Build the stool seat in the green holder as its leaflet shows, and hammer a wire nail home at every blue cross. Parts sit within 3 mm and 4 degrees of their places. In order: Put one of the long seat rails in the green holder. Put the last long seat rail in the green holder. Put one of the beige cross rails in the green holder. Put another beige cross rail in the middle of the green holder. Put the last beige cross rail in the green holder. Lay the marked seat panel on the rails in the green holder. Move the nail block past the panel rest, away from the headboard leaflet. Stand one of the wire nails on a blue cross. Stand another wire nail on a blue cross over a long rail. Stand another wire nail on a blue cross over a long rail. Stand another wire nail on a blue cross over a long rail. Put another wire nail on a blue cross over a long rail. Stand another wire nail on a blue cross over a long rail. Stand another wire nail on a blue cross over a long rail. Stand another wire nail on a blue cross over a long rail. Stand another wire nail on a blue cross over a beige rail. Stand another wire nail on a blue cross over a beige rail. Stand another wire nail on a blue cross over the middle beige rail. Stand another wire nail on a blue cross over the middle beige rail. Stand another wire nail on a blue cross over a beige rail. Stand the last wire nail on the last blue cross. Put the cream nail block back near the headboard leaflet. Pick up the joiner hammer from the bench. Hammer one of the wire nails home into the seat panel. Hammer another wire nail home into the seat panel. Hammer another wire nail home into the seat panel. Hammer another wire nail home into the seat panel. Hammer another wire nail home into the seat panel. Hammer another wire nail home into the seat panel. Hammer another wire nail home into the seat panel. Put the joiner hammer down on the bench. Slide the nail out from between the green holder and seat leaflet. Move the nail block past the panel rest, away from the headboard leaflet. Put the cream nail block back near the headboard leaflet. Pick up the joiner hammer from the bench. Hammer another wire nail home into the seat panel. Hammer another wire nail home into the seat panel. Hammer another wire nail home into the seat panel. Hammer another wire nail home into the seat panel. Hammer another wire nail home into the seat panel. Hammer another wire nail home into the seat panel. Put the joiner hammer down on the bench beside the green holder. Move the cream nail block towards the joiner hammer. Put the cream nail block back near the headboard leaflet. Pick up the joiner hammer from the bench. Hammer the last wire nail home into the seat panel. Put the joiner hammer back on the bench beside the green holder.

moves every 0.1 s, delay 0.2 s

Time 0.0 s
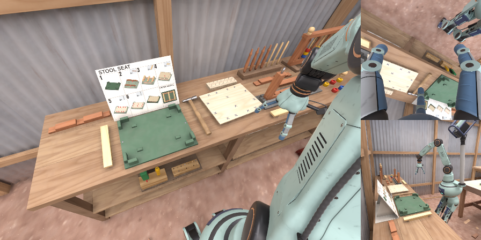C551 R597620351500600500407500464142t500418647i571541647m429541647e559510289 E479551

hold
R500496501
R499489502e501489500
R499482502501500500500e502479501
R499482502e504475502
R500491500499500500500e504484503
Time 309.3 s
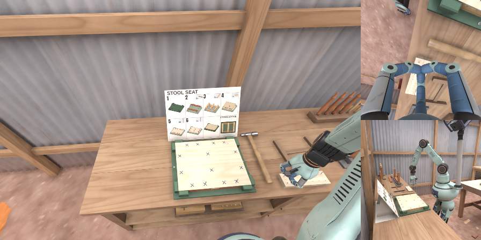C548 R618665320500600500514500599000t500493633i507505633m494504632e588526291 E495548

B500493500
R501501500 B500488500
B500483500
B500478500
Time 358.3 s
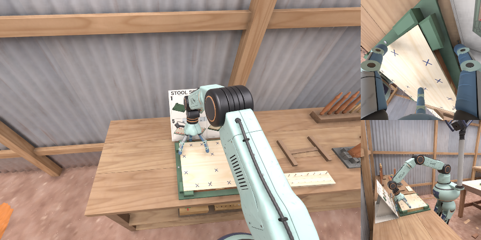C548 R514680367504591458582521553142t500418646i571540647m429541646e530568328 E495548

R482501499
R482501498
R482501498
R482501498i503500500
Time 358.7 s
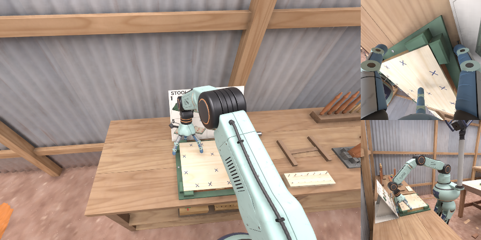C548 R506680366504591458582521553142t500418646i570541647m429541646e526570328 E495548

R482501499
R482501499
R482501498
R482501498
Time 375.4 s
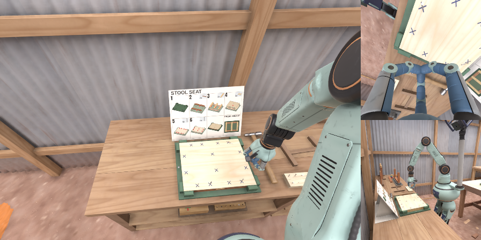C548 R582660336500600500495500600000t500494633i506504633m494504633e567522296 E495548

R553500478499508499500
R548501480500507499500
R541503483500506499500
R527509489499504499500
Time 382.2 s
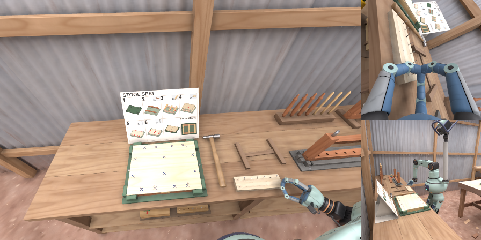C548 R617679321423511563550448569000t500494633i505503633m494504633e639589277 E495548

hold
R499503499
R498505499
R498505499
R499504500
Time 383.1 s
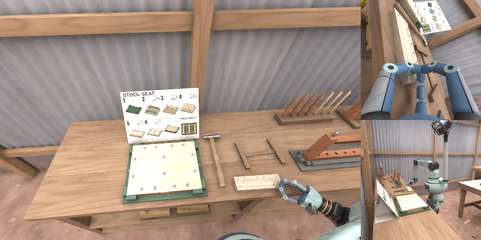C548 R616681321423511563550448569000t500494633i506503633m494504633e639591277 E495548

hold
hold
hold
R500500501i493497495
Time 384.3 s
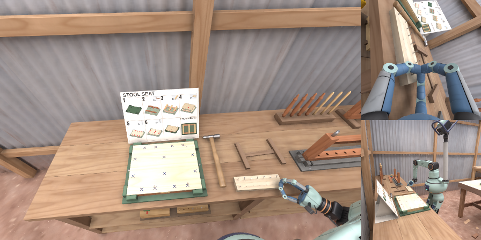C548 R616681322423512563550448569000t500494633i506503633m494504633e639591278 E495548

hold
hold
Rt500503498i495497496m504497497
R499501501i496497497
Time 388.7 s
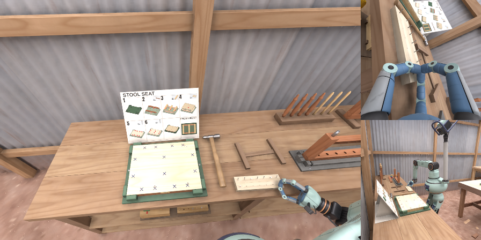C548 R616683322423511563550448569000t500494633i506503633m493504633e639592278 E495548

hold
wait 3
Rt500502499i497499498m502498498
Rt500499500i499500500m501500500
Rt500498500i502501500m498501500
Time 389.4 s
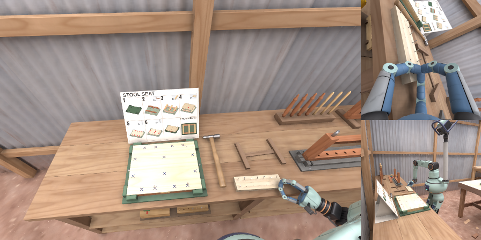C548 R616683322423511563550448569000t500494633i506503633m493504633e639593278 E495548

Rt500495500i504502500m496502500
Rt500492500i507504500m494504500
Ri505504500m495503500
Rt500495500i503502499
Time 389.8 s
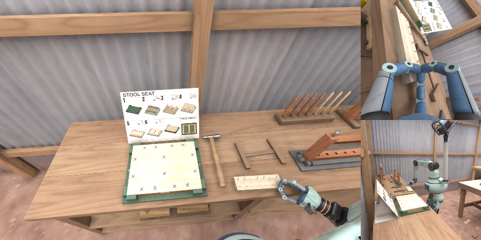C548 R616683322424512563550448569002t500492633i508504634m492505633e639593278 E495548

Ri501501499m499500500
Rt500498500
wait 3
R505497497
R509493493499500498500
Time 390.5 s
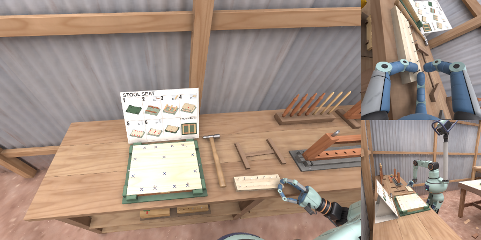C548 R616683322423512563550448570014t500485632i513507633m488507633e639592278 E495548

R508486494495500494500t500501500
R504477497491500490500t500499500i501501500m499501500
R501463498490500488500t500499500
R499456497490498489500t500499500
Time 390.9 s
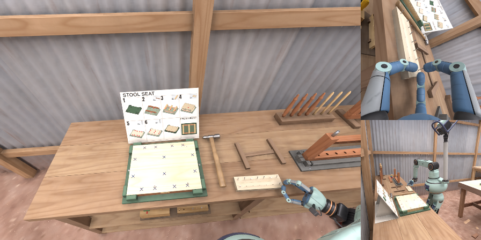C548 R619680320424517563548448571014t500484633i513507633m487507633e639587276 E495548

R490471495484493490500
R480491494477489491500
R479503493475488489500
R482509491475488486500
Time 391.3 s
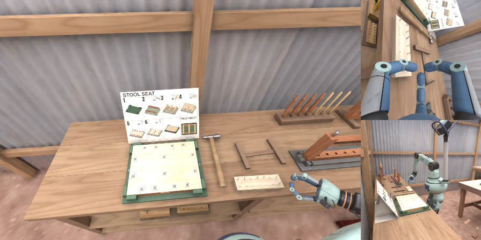C548 R619666318427537558539453579016t500484633i514508633m487508633e631560277 E495548

R488509490476489483500
R493506491478489480500
R499502495481490476500
R505499500485492473500
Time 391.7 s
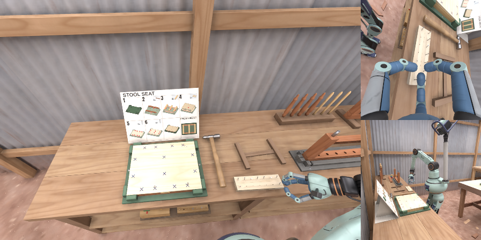C548 R610669313432570523515483597016t500484633i514508633m487508633e619547285 E495548

R509494506490492471500
R511490513495493470500
R512489522500493470500
R510494526504494473500
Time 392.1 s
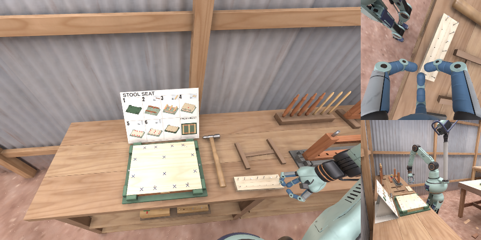C548 R613669312464593498500502600016t500484633i514508633m487508633e602534290 E495548

R505512518504496484500
R501529507
R501531501500500499500
R501523500
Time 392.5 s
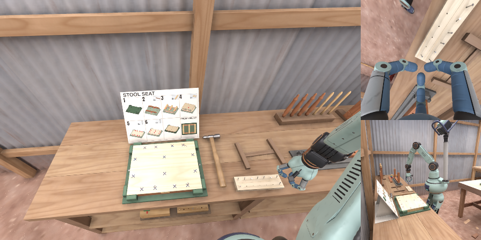C548 R618669321499600500493500600016t500484633i514508633m486508633e591528293 E495548

R499512500
hold
hold
hold
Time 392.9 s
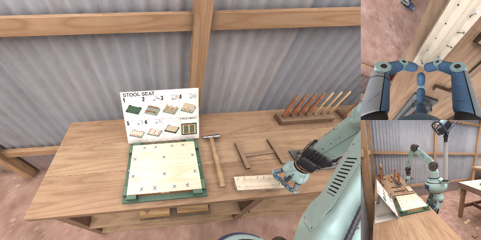C548 R618679321500600500493500600016t500484633i514508633m486508633e594535299 E495548

hold
R500506500
R500512499
R501513499
R501511500
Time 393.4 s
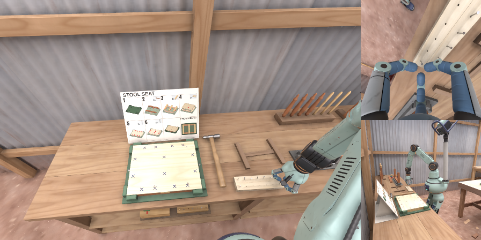C548 R618679321500600500493500600016t500484633i514508633m486508633e595536299 E495548

R500511500
R499510500
R500506500
hold
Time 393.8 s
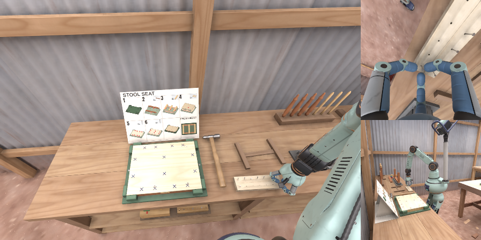C548 R618685321500600500493500600016t500484633i514508633m486508633e597540302 E495548

hold
Rt500505500i496497500m504497500
hold
Rt500505500i496497500m505497500
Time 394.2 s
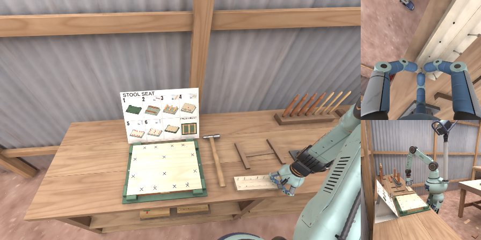C548 R618687321500600500493500600016t500484633i514508633m487508633e597542302 E495548

Rt500505500i495497500m505497500
Rt500504500i495498500m505497500
Rt500505500i495498500m505497500
Rt500505500i496498500
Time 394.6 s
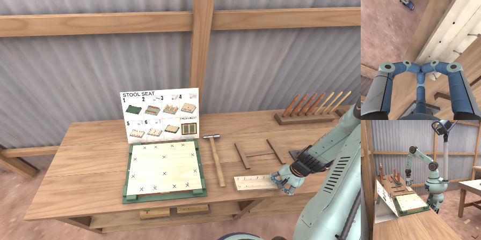C548 R618687321500600500493500600003t500490633i509505633m492504633e597541302 E495548

Rt500506494i490494491m510495491
Rt500512488i482489480m518490480
Rt500517483i476486471m524487471
Rt500517485i477488475m523488475
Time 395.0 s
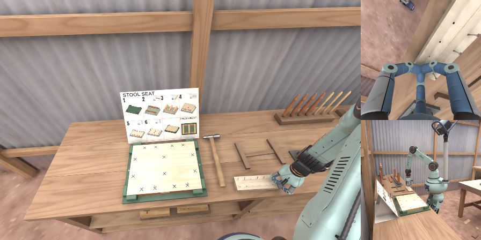C548 R618687321500600500493500600000t500493632i507503633m494502633e597541302 E495548

hold
hold
R500492500
R500484500
R500476500
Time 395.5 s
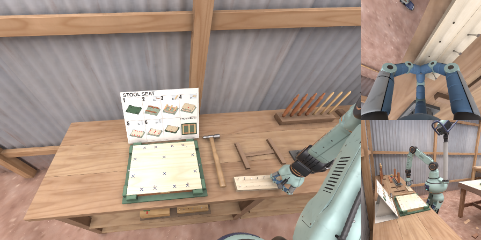C548 R618687321500600500493500600000t500494631i506503632m494503632e597541302 E495548

R499469500
R497457501500498500500
R492452503500495500500
R476465509500484500500
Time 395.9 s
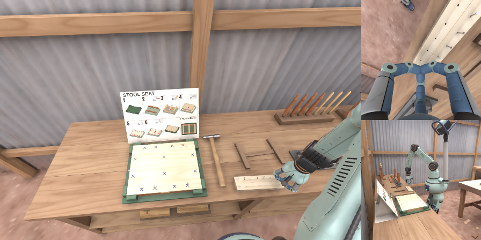C548 R618677321500600500493500600000t500494631i506503632m494503632e593534297 E495548

R460484516499473500500
R451496520499468500500
R450499520500467501500
R450500519500467501500
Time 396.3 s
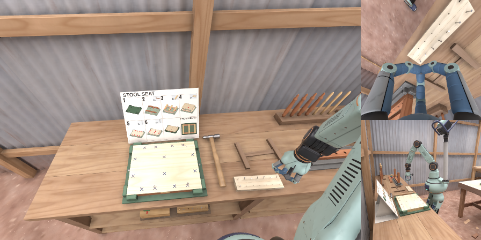C548 R610662324501600501475500597000t500494631i506503632m494503632e581523292 E495548

R451500519500467501500
R451500520500467501500
R450500520500467501500
R451500519500468501500
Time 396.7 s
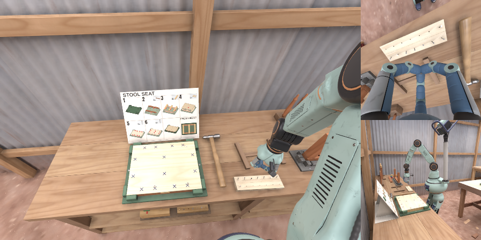C548 R586662333501600500428501569000t500494631i506503632m494503632e569522296 E495548

R450500519501467501500
R450500520501467501500
R450500520500467501500
R451501519500468501500
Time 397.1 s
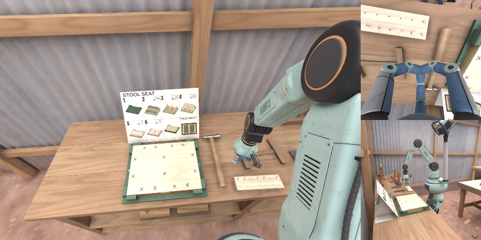C548 R564662341501600500403501526000t500494631i506503632m494503632e558523299 E495548

R451501519500468501500
R451500519500467501500
R451500519500467501500
R451500520500468501500t500517485m523489477
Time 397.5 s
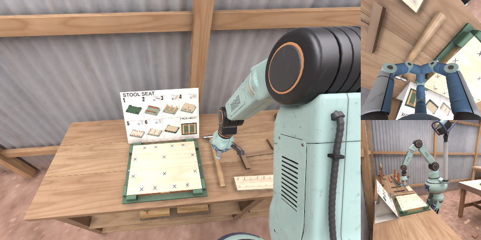C548 R542662349501600500403500476000t500494631i506503632m494503632e546526303 E495548

R451500520500468501500
R450500519500467501500
R450500519501467501500
R451500519501468501500
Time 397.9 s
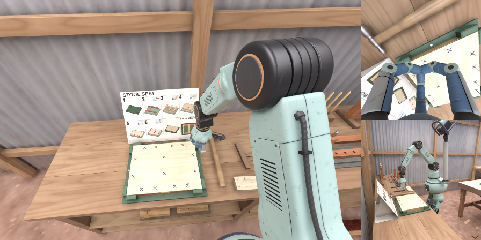C548 R520662358500600499426500432000t500494631i506503632m494503632e536531306 E495548

R452501519500468501500
R455507518500470500500
R462513515500475500500
R478522509500485501500
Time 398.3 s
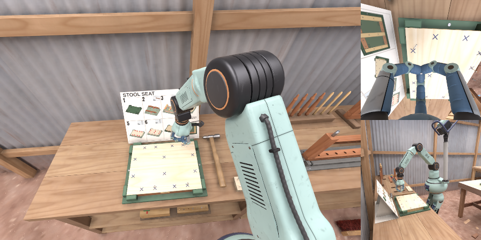C548 R498662366500600500468500405000t500494631i506503632m494503632e525538310 E495548

R493529503
R500527500
R501521500
R501512500
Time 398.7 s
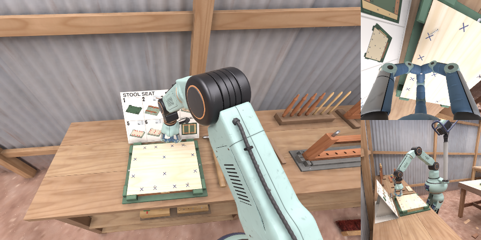C548 R487669370500600499492499400000t500494631i506503632m494503632e518549315 E495548

R500504500
hold
hold
hold
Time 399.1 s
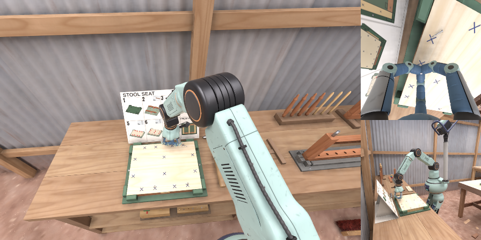C548 R487677370500600500492500400000t500494631i506503632m494503632e517552316 E495548

R500504499
R499508498
R499509499
R500507500
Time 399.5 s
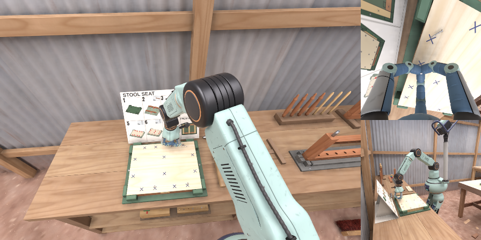C548 R487678370500600500492500400000t500494631i506503632m494503632e517553317 E495548

R500506500
R500508500
R501511500
R501512500
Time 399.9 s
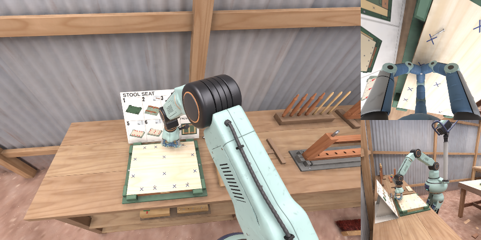C548 R487680370500600500492500400000t500494631i506503632m494503632e516554318 E495548

R501512500i477487475m523487475
hold
hold
R501510499
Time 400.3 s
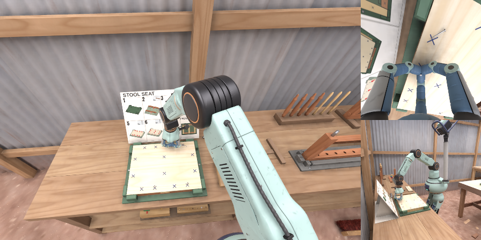C548 R487680370499600500492500400000t500494631i505503631m495503631e516555318 E495548

hold
hold
hold
R501511499
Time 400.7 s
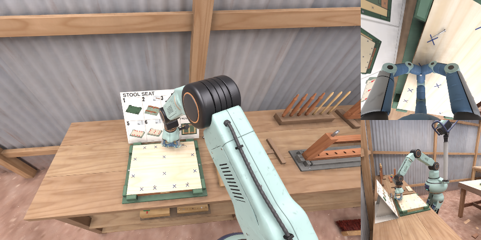C548 R487680370499600500492500400000t500494630i505503631m495503631e516555318 E495548

R501512499
Rt500516487i478487477m523487477
R500513499
hold
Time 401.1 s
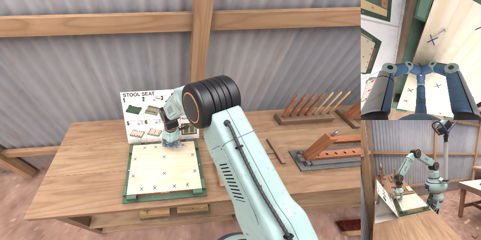C548 R487680370499600500492500400000t500494630i505503631m495503631e516555318 E495548

hold
hold
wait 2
R501514498
R501515498
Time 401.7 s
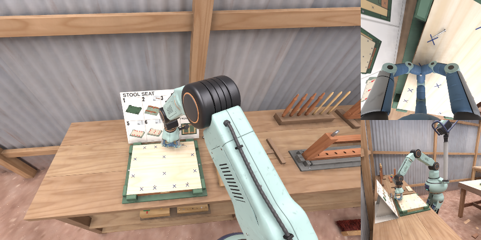C548 R486680370499600500492500400000t500494630i505503631m495503631e516555318 E495548

hold
R501516498
hold
hold
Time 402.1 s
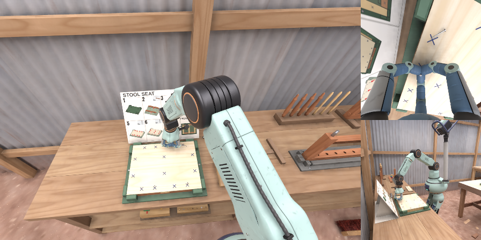C548 R486681370499600501492501400000t500494630i505503630m495503631e516555318 E495548

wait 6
R501517498
hold
Ri478487478
hold
hold
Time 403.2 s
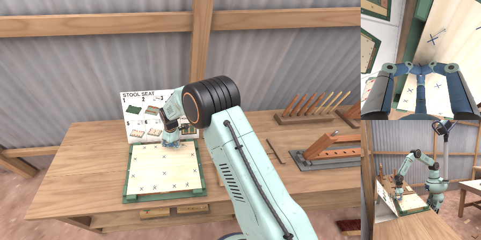C548 R486681370499600501492501400000t500494630i506503630m495503630e516555318 E495548

hold
hold
hold
hold
hold
R501518498
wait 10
R501519498
hold
hold
hold
hold
hold
hold
hold
hold
hold
R501520498
hold
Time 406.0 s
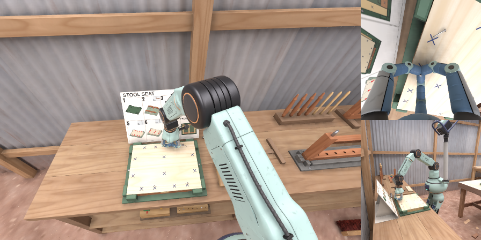C548 R486681370499600501492501400000t500494630i506503630m495503630e515555318 E495548

hold
R502518498
hold
hold
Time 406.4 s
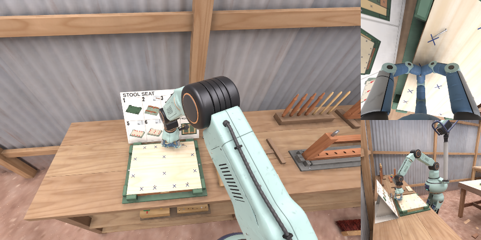C548 R486681370499600501492501400000t500494630i506503630m495503630e515555319 E495548

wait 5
R502519498
hold
R502520498
hold
hold
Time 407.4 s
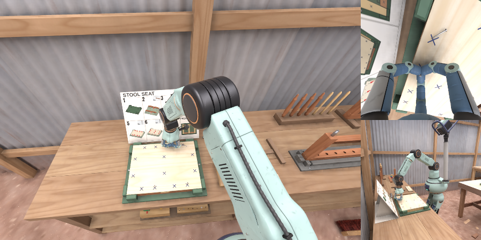C548 R486681371499600501492501400000t500494630i506503630m495503630e515556319 E495548

Ri478487479
hold
hold
hold
hold
R502521498
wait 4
R501522498
hold
hold
hold
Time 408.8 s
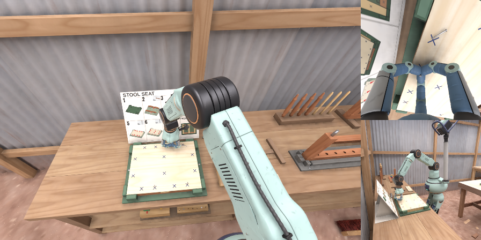C548 R486682371499600501492501400000t500494629i506503629m495503630e515556319 E495548

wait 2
R501516498
R501512499
R501507500
R500503500
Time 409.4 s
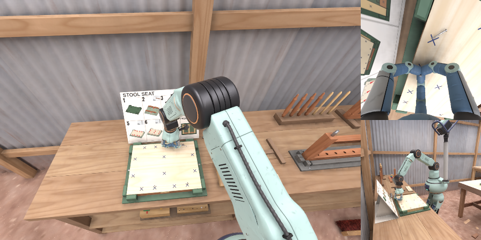C548 R486681370500600500492500400000t500494630i506503629m495503630e515556318 E495548

R500503501
Ri478487477m522487476
hold
hold
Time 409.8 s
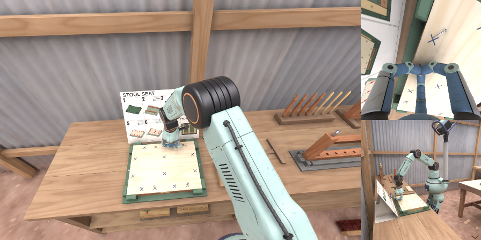C548 R487681370500600500492500400000t500495631i505503631m495503631e516555318 E495548

hold
R500500501
hold
R500501500
hold
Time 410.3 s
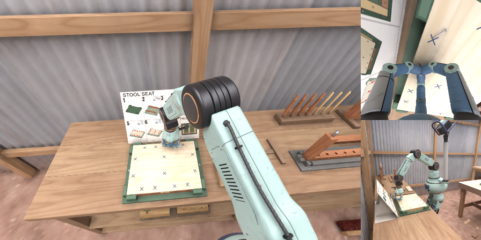C548 R487681370500600500492500400000t500495631i505503631m495503631e516555318 E495548

R500500500
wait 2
Rt500515487i479488477m521488476
Rt500510490i484492484m516491484
Rt500501497i496499496m505499496
Rt500496500i502503500m498503500
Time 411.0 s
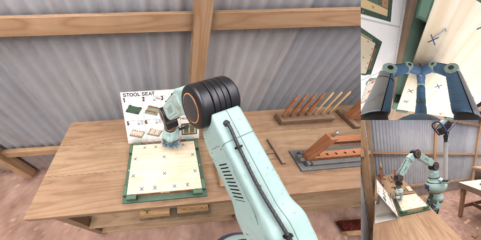C548 R487681370500600500492500400000t500495631i505503631m495503631e516555318 E495548

Rt500494500i504504500m496505500
Rt500492501i506505501m493505501
Rt500492501i509506501m491505501
Rt500494501m494503501
